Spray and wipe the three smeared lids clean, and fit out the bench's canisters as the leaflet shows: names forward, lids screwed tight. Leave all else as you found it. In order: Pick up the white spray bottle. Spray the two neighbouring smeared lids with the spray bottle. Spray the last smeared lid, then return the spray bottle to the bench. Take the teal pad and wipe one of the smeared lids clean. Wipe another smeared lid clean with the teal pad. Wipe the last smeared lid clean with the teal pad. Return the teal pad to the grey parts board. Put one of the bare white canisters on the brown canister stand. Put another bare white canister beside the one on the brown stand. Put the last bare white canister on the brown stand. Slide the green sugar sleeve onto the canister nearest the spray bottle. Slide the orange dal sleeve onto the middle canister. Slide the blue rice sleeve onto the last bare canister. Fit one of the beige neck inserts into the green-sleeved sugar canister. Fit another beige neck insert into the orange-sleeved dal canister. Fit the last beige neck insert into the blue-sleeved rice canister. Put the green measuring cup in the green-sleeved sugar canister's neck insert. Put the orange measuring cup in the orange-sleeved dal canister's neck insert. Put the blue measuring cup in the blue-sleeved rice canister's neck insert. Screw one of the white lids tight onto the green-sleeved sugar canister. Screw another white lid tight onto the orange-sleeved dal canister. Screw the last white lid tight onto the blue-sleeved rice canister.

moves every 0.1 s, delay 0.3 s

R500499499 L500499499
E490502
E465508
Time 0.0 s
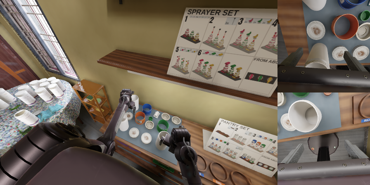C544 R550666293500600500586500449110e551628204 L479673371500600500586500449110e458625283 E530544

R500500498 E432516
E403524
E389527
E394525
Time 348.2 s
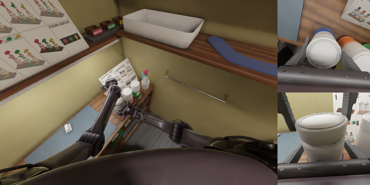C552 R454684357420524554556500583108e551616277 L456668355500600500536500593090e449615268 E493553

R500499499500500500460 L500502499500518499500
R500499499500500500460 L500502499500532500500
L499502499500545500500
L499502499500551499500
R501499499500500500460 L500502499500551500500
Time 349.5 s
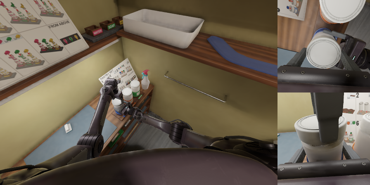C552 R453684357420524554556499583087e551616277 L456668355501600500587499450090e448616265 E493553

L498501499501551500500
L498501499501552500500
L498501499501552501500
R501499498500500501500 L498500500501551501500
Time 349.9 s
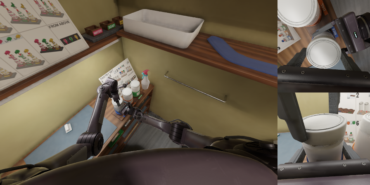C552 R453684357420525554556499583087e551616277 L457668355501600500527499404090e448615267 E493553

L498500500501551500500
R501499498 L498500500501552500500
L499500500502552500500
L499500500502552500500
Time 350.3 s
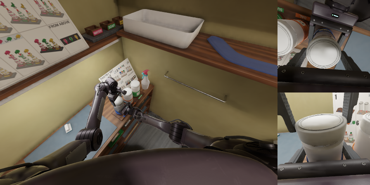C552 R453684357420525554556500583087e551616278 L456668355501600499452500412090e447613271 E493553

L499500500501552500500e490493509
L499500500501552500500e495498502
L499500500501552500500e496499501
L499499500501551500500e495498503
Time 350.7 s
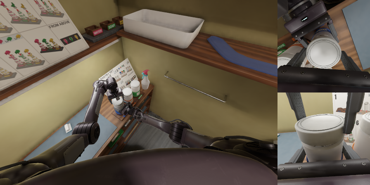C552 R454684357420525554556500583087e551616278 L456668355500600499404500471090e444609276 E493553

L499499500501551499500
L500499500501550500500e487490511
L500500500501538500500
L500501499501524500500
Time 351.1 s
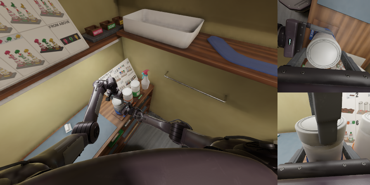C552 R454684357420524555556500583087e551616277 L456668355500600499411501546090e443608277 E493553

L500501499501512500500
hold
hold
L500500500500501500511
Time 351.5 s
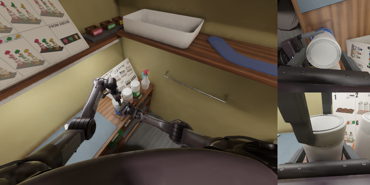C552 R454684357420524555556500583087e551616277 L456669355500600499444501583090e439605280 E493553

hold
L500501499501500500500
hold
hold
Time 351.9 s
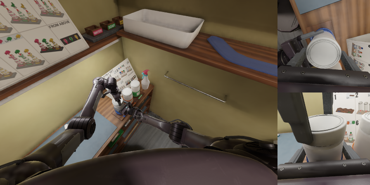C552 R454684357420524555556501583087e551616277 L456668355500600499445501584090e439605281 E493553

L501497498
L502498498500496500500
L502498498500477500500
L501499498500457500500e510509490
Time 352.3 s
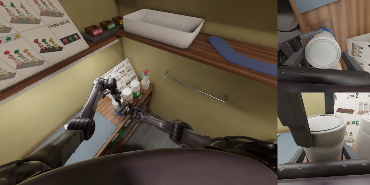C553 R454684357420524555556500583087e551616277 L456669355500600500445500584101e438605280 E493553

L501499498500448500500
L500499498500446500500
L500498499501447500500
L500498499500447500500
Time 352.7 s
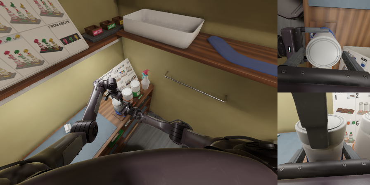C553 R454684356420524555556500583087e551616277 L457669355501600500414501552101e441607277 E493553

L501499498500447500500
L500500498500446501500
L500499499500446501500
L501499499500447500500
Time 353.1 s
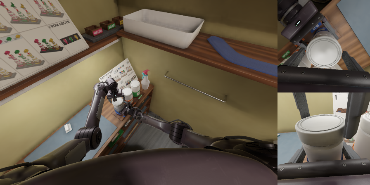C553 R454684357420524554556500583087e551616277 L457669355501600500404501473101e446612271 E493553

L501499499500447500500
L500499499500447500500
L500499499500446500500
L500499499500446500500
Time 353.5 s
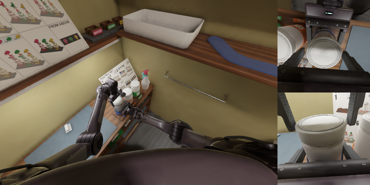C553 R454684357420524554556500583087e551616277 L457669355501600500455500411101e447615267 E493553

L500499499500447500500
L500500498500447500500
L500500499500446500500
L500499499499446500500
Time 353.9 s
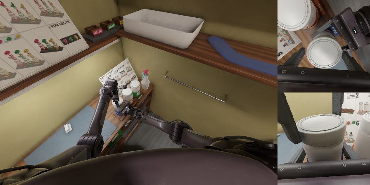C553 R454684357420524554556500583087e551616277 L456669355501600500535500406101e448616265 E493553

L501499499499446500500
L501499499500447500500
L500499499500446501500
L500499499500446500500
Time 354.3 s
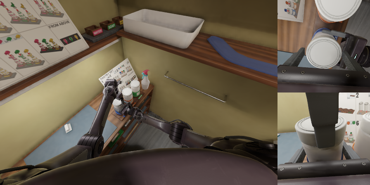C553 R454684357420524554556500583087e551616277 L456669355501600500592499462101e448616264 E493553

L500499499500446500500e506492513
L500499498500447500500
L500499499500447500500
L500499498499446500500
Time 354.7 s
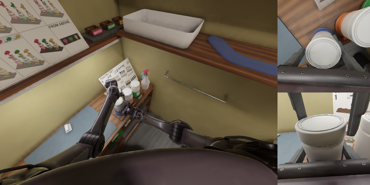C553 R454684357420524554556500583087e551616277 L457669355501600500591499542101e449615266 E493553

L500498499499446500500
L500499499500447500500
L501499498500447500500e509492509
L500499498500446500500e503496505
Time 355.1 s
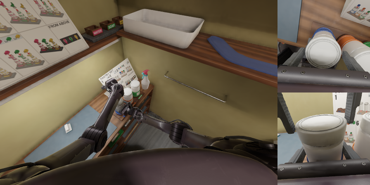C553 R454684357420524554556500583087e551616277 L456669355501600500531500595101e452612271 E493553

L500499498500446500500e502497503
L500499498500446500500e501498502
L500498498500446500500e501498502
L499499498500450500500e501497503
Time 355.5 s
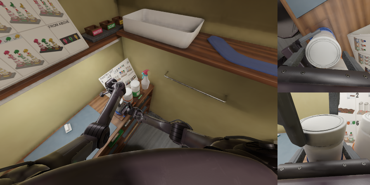C553 R454684357420524554556500583087e551616277 L456669355501600500452500587101e455609274 E493553

L500499499500469500500
L500499499500489500500
hold
L500499498500501500460
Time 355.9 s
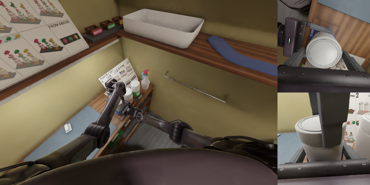C553 R454684357420524554556500583087e551616277 L456669355500600500405500531101e455609274 E493553

L500499498500501500460
L500498498500500500460
hold
hold
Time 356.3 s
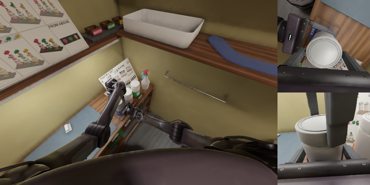C553 R454684357420524554556500583087e551616277 L457669355501600500404501527101e456609274 E493553

L500499498500500500460
L500499498500501500490
L500500498500508500490
L500501498500517500490
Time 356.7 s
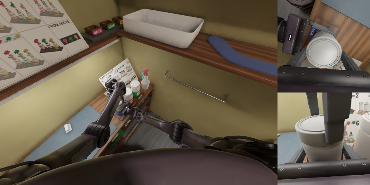C553 R454684357420524554556500583087e551616277 L457669355501600500404500527090e456609275 E493553

L500501499500532500500
L500501499500545500500
L500501499501551500500
L500501498501553500500
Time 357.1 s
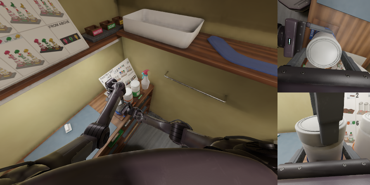C552 R454684357420524555556500583087e551616277 L457669355501600500410501544090e455609274 E493553

L500501499501553501500
L499501499501552501500
L499500499501552500500
L499500500501553500500
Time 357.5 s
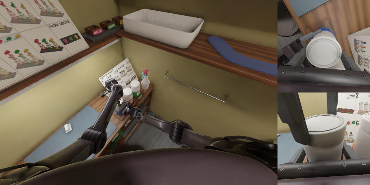C552 R454684357420524555556500583087e551616277 L457669355501600500466501594090e451613270 E493553

L500500500501553500500
L500500500502552500500
L500500500502552500500
L500500500502552500500
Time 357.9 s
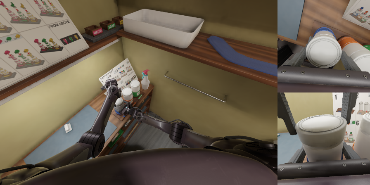C552 R454684357420524554556500583087e551616277 L457669355501600499543501590090e449615267 E493553

L500500500501552500500
L500500500501552500500
L501500500501552499500
L501500500501552499500
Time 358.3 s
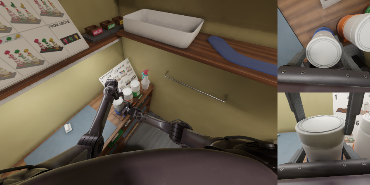C552 R454684357420524554556500583087e551616277 L456669355500600499594500534090e448616265 E493553

L501499500501552499500
L501499500501552499500
L501499500501552499500
L501499500501552499500
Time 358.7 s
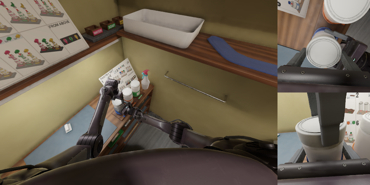C552 R454684357420524554556500583087e551616277 L456669355500600499591500458090e448616265 E493553

L502499500501552499500e495491514
L502499499501551499500
L501499499500552499500
L501498499500552500500
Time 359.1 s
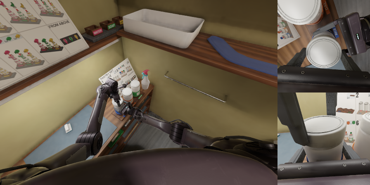C553 R454684357420524554556500583087e551616277 L456669355500600500542500409090e447615267 E493553

L501498499500551500500
L501498499500551500500
L501498499500551500500e492491511
L501498499500551499500e497496504
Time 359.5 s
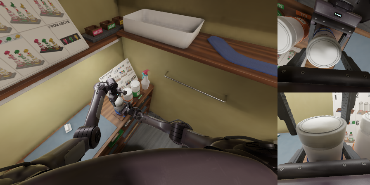C553 R454684356420524555556500583087e551616277 L456670355500600500457500410090e444611272 E493553

L501498498501552500500e499498502
L501498498501552500500e498498503
L500498499500552500500e499498502
L500498499500551500500e499497503
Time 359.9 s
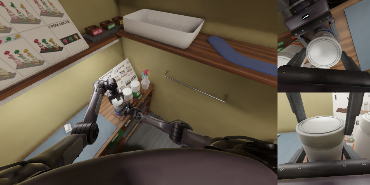C553 R454684356420524555556500583087e551616277 L457670355500600500410500457090e442609276 E493553

L500498499501551500500e494494507
L500498498501550500500
L500498498501540500500
L500499498500527500500
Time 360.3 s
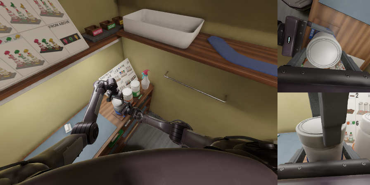C553 R454684357420524555557500582087e551616277 L457670355500600500409501542090e442609276 E493553

L500499498500517500500
hold
hold
hold
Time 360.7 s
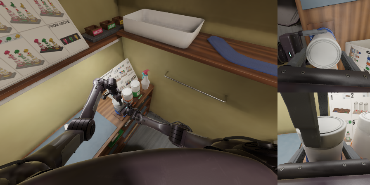C553 R454684357424524560562500579087e551617275 L457670355501600500435500576089e439606279 E493553

L501499498500508501515
R499499497500492500500
L501499498500508500500
hold
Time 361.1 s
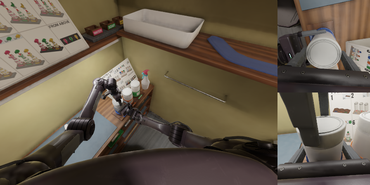C552 R454684357423524560561500579087e551617275 L456670355501600500436500577089e438605280 E493553

hold
R500499499
L500499498500490500500
L500499498500470500500e508507493
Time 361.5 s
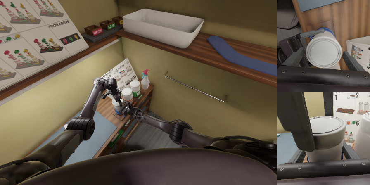C553 R454684357419524554555500583087e551616277 L457670355500600500441500580104e438605280 E493553

L501499499500457500500
L501499498500452500500
L500498498500452500500
L500499498500452500500
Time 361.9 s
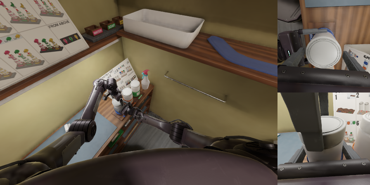C553 R454684357419524554556500583087e552616277 L456670355501600500420501560104e440607278 E493553

L500499499500463501500
L501499499500483501500
L501499499501496500500
hold
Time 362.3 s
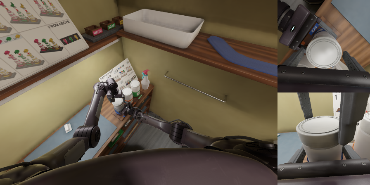C553 R454684357420524554556500583087e551616277 L456670355501600500400501492104e444611273 E493553

hold
R500499499500500500521
hold
hold
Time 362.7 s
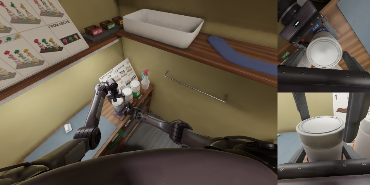C553 R454684357420524554556500583087e551616277 L457670355500600500401500484104e445612272 E493553

hold
hold
hold
R507497495 L500494498
R519494487 L500485498
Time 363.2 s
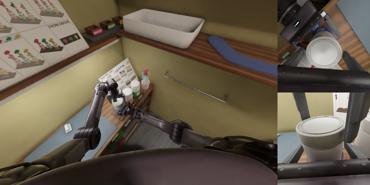C553 R454684357420524554556500583108e551616277 L457670355500600500401500484104e445612271 E493553

R528491481 L501479499
R531490478 L501477501500499500500
R528492477 L494481510500496500506
R523495476 L484488523500491500500
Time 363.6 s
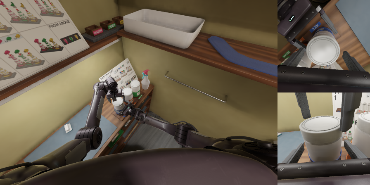C553 R459683353420525554556500583108e558617275 L457666355501600500401501484104e447612271 E493553

R519495476 L473491532500487500500
R520494475e528495489 L465488534500485500500
R521493476 L466483526500485500500
R519493478 L473479511500487500500e491488510
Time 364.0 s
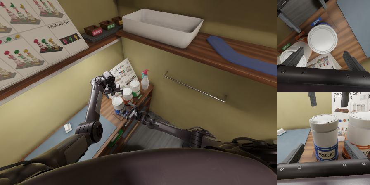C552 R470680343420524554556500583108e573618269 L451659363501600500403501475110e446608277 E493553

R513494484 L484482500501491500500e498498502
L494491496
R501499498
hold
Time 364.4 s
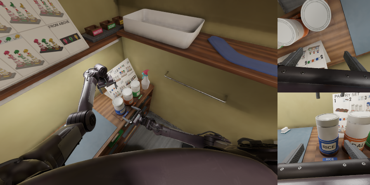C553 R479677333420525554556500583108e587616262 L439652371501600500411501455110e440599285 E493553

hold
hold
hold
hold
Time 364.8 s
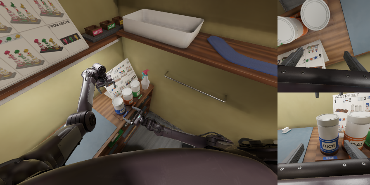C553 R479677333420524554556500583108e588615262 L438651372501600500411501454110e439600285 E493553

hold
hold
hold
hold
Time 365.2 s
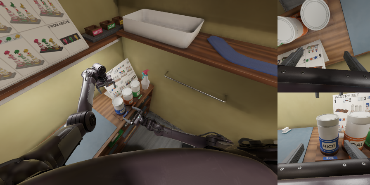C553 R479677333420524554556500583108e588615262 L438651371501600500411501454110e439600285 E493553

hold
hold
hold
hold
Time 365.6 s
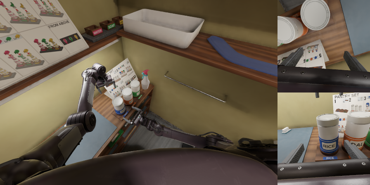C553 R479677333420524554556500583108e588615262 L438651371501600500411501454110e439600285 E493553

hold
hold
hold
hold
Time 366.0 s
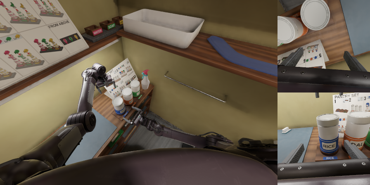C553 R479677333420524554556500583108e588615262 L438651371501600500411501454110e439600285 E493553

done
